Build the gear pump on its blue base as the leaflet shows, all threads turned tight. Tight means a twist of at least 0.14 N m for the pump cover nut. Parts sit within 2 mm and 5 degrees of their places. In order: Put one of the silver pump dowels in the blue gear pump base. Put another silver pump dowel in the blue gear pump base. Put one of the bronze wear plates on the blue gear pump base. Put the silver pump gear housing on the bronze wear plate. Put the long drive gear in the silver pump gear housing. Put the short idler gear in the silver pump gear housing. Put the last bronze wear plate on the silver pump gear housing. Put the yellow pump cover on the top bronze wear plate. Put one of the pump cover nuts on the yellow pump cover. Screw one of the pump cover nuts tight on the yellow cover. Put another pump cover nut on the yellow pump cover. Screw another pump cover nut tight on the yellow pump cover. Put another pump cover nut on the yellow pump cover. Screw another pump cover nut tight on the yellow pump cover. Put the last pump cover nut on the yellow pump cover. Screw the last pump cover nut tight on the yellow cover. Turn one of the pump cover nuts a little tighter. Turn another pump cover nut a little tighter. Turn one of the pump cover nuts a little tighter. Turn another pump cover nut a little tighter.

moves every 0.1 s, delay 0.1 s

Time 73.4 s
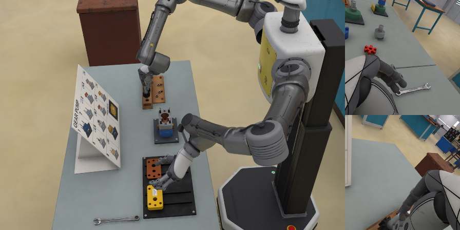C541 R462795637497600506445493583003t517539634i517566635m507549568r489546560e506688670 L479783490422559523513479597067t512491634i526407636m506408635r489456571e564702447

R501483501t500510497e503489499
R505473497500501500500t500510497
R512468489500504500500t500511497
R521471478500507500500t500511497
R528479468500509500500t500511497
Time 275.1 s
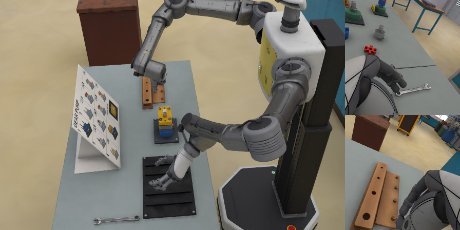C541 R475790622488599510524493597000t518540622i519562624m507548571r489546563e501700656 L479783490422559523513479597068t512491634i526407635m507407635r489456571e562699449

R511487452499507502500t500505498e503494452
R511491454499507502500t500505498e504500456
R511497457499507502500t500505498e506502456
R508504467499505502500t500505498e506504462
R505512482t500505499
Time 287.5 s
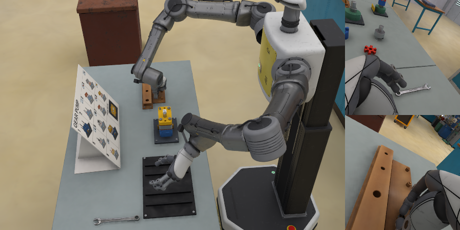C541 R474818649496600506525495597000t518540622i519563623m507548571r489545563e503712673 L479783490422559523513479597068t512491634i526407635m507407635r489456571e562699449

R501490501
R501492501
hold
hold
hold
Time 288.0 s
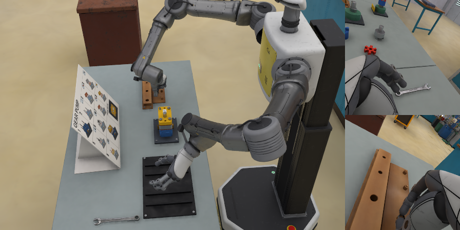C541 R474815649496600506525495597000t518540622i519563623m507548571r489545563e503710673 L479783490422559523513479597068t512491634i526407635m507407635r489456571e562699449

R501489501
R502478498
R503471485500501501500
R505470471501502502500e498483479
R507471460501503503500
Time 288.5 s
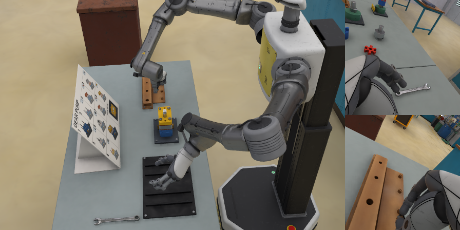C541 R475803641494600507527495596000t518540622i519563623m507548571r489545563e503703671 L479783490422559523513479597068t512491634i526407635m507407635r489456571e562699449

R508473455501503503500
R508475453501503502500
R508475454501503502500
R508475455501504503500
R508476455500504503500
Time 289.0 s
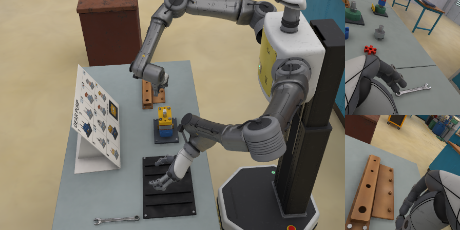C541 R477790617490599510533494594000t518540622i519563623m507548571r489545563e502698654 L479783490422559523513479597068t512491634i526407635m507407635r489456571e562699449

R508480455500503503500
R508486455500503503500
R507494458500503503500
R507501463500502502500
R505509477500501501500
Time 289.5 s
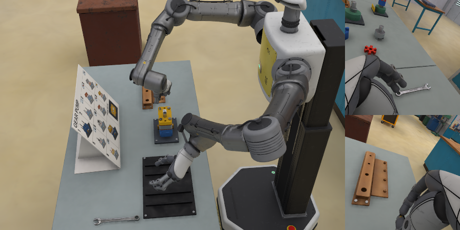C541 R479786595486598511538494593000t518540622i519563623m507548571r489545563e503699635 L479783490422559523513479597068t512491634i526407635m507407635r489456571e562699449

R503515491
R501511500
R501504502
hold
R501499501500500501500
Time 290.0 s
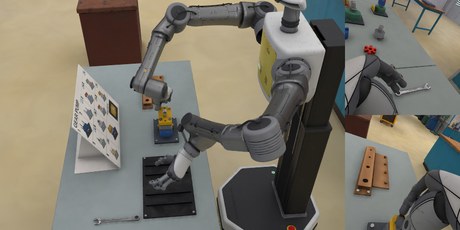C541 R480790594486598511538495592000t518540622i519563623m507548571r489545563e503703632 L479783490422559523513479597068t512491634i526407635m507407635r489456571e562699449

hold
hold
R501502501
R501504501
R501504501
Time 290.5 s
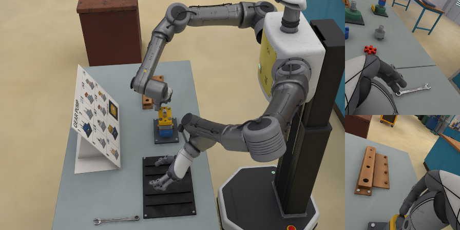C541 R479791594486598512538495592000t518540622i519563623m507548571r489545563e503703632 L479783490422559523513479597068t512491634i526407635m507407635r489456571e562699449

R501503501
R501503501
R501503501
R501502501
hold
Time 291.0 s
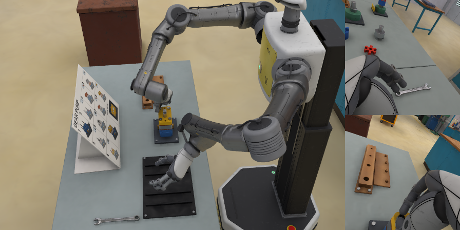C541 R479793594486598512538495592000t518540622i519563623m507548571r489545563e503704631 L479783490422559523513479597068t512491634i526407635m507407635r489456571e562699449

hold
R501501501499517499500t500507498i501493497
R500501501497534498500t500510497i501490496m500500499r500501499
R500501501496542498500t500510497m500501498r500501498
R500501502496543498500t500510497m500501498
R501501502497543498500t500510496
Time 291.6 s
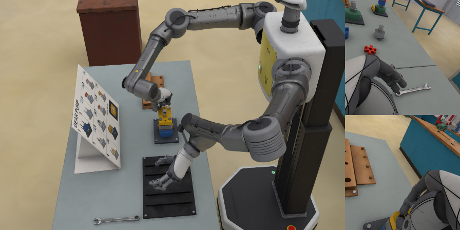C541 R479793594493599513574496567000t518540622i519563624m507548569r489546561e501713636 L479783490422559523513479597068t512491634i526407635m507407635r489456571e562699449

R501501501496543499500t500510496m500500499e495518521
R501501501496543500500t500510496
R501501502496543500500t500510496
R501501502496543501500t500510496
R501501501496540501500t500508497i501493497
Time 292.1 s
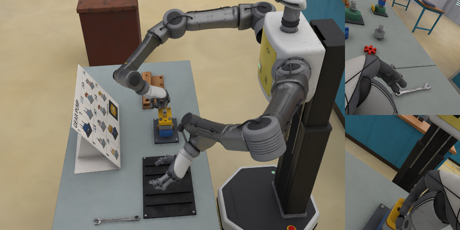C541 R479793594502600509600498497000t518540622i519563624m507549568r489546561e500718653 L479783490422559523513479597068t512491634i526407635m507407635r489456571e562699449

R501500501497527501500t500503499i500497499
R501499501498509500500t500499500i500501500
R502498500499479500500
R502497500499454500500t500499500i500502500
R502497499500441500500t500498500
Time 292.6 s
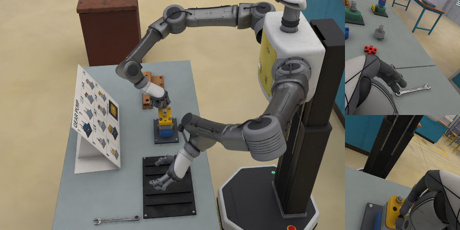C541 R479792594501600504600499497001t518539622i519564624m507549568r489546561e500718653 L479783490422559523513479597068t512491634i526407635m507407635r489456571e562699449

R503498500501438500500t499496500i499503500m500499502r500499502
R503498502501438500500m500499506r500498505e505478461
R502499502501438501500i500502500m500500506r500499506
R502499502501438501500m500500507r500499506
R501499502501438501500t500502500i500498500m500499507r500499506
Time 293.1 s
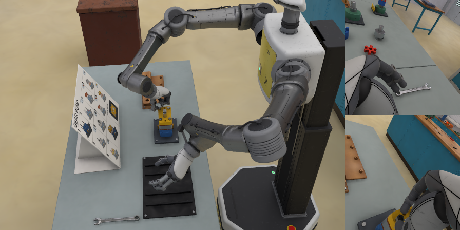C541 R480792594496600503548499587006t517535622i518567624m507548575r489545567e502707637 L479783490422559523513479597068t512491634i526407635m507407635r489456571e563700449

R501501502501438500500t501505500i500495500
R501501502501442500500t501505500m500500503
R502500502501463500500t501505500i501495500
R502499501500490501500t500502499i500498499
R500500501500523501500t500505498i501495497m500500498r500500498
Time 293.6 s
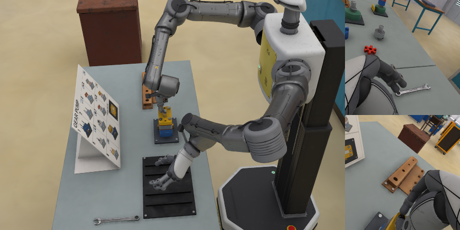C541 R480793594495600500475498597000t518539623i519564625m507547580r489544571e503697638 L479783490422559523513479597068t512491634i526407635m507407635r489456571e563700449

R500500501500547500500t500505498m500500497r500500497
R500500500500558499500t500505498i501495498m500500496r500500497
R500501500500561500500m500500497r500500497
R501501501500561500500t500505499i501494498m500500497
R501501501500561500500i501493497m500500497r500501497e496529514
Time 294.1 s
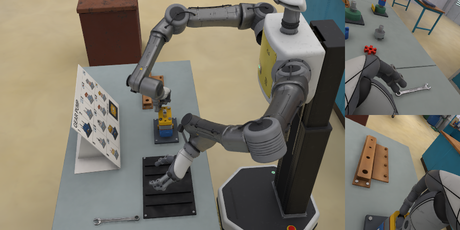C541 R479793594496600505557498582000t518540622i519563624m507547576r489544567e501711638 L479783490422559523513479597068t512491634i526407635m507407635r489456571e562700449

R501501501499561500500t500507498i501493497m500500497
R500501502499561500500
R501502502499561500500t500507498i501492497m500501498r500501498
R501501502500557500500t500505498i501494498
R501500502499538500500t500502499i500498499m500500501r499500500
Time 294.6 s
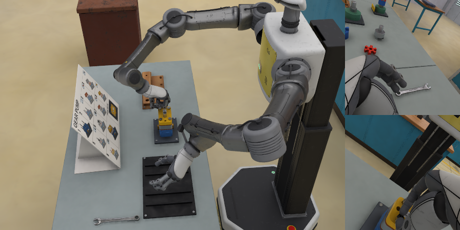C541 R479793594502600506599499489000t518540622i519562623m507548572r489545564e500719657 L479783490422559523513479597068t512491634i526407635m507407635r489456571e562700449

R501499502499517499500t500501500i500501500r500499501
Rt500499500
Ri500502500
Rt500498500i500502500
Rt500497500i500503500r500500501
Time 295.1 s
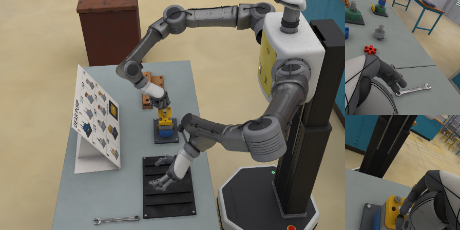C541 R479793594504600505594498466001t518538622i519564623m507547573r489544564e501720661 L479783490422559523513479597068t512491634i526407635m507407635r489456571e562700449

Rt499497500m500500503r500499504
R501499501m500500505r500499505
Rt500498500m500500505r500499504
Rm499500504r500500503
Ri499500500
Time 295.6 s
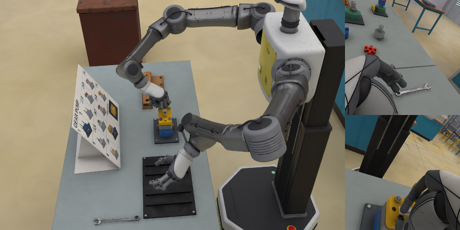C541 R479793594504600505594498466006t517535622i519566624m507547578r489543570e501720661 L479783490422559523513479597068t512491634i526407635m507407635r489456571e562700449

hold
Rm500500501
hold
R501499501500495501500
R502498501500474501500
R502498501500452500500e500492452
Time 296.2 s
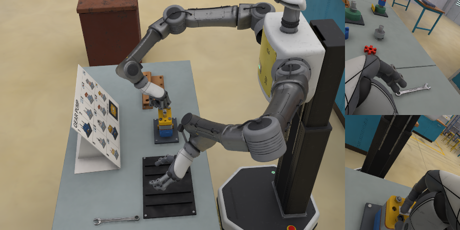C541 R479793594502600505599499489006t517534622i518567624m507547580r489543571e500719658 L479783490422559523513479597068t512491634i526407635m507407635r489456571e562700449

R502497499500441500500
R502498499501438500500
R503499501501437501500
R502499502501438501500
R502499503501438501500
